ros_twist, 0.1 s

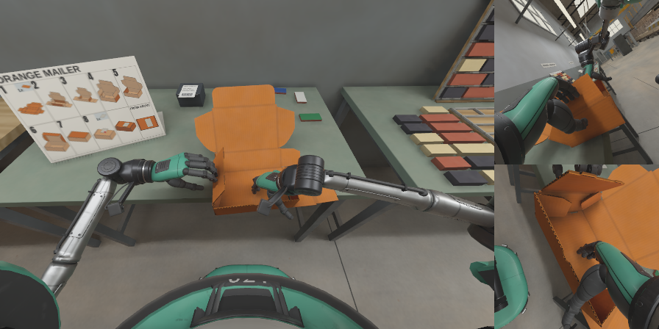R 331 -63 865, -13 -10 -99, 77 62 -17, 96, tips 7 -35 108, 21 104 124, 4 104 124, -12 107 121, -29 104 102. L 356 117 935, 7 -70 -71, -7 71 -71, 50, tips 15 -14 124, 21 -79 125, 4 -80 125, -12 -80 122, -28 -82 109. Base. Head 0 48. Camera 109 0 1339, 61 0 -79, 0 -100 0

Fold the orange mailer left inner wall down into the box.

right_twist: {linear: {x: 0.000, y: 0.000, z: 0.000}, angular: {x: 0.00, y: 0.00, z: 0.00}}
right_gripper: {position: 0.096}
right_thumb: {thumb_x: 0.000, thumb_y: 0.000, thumb_z: 0.000}
right_index: {index_x: 0.000, index_y: 0.000, index_z: 0.000}
right_middle: {middle_x: 0.000, middle_y: 0.000, middle_z: 0.000}
right_ring: {ring_x: 0.000, ring_y: 0.000, ring_z: 0.000}
right_little: {little_x: 0.000, little_y: 0.000, little_z: 0.000}
left_twist: {linear: {x: -0.001, y: -0.021, z: -0.046}, angular: {x: 0.00, y: 0.00, z: 0.00}}
left_gripper: {position: 0.050}
left_thumb: {thumb_x: 0.000, thumb_y: 0.000, thumb_z: 0.000}
left_index: {index_x: 0.000, index_y: 0.000, index_z: 0.000}
left_middle: {middle_x: 0.000, middle_y: 0.000, middle_z: 0.000}
left_ring: {ring_x: 0.000, ring_y: 0.000, ring_z: 0.000}
left_little: {little_x: 0.000, little_y: 0.000, little_z: 0.000}
cmd_vel: {linear: {x: 0.000, y: 0.000}, angular: {z: 0.00}}
head: {pan: 0.00, tilt: 0.00}
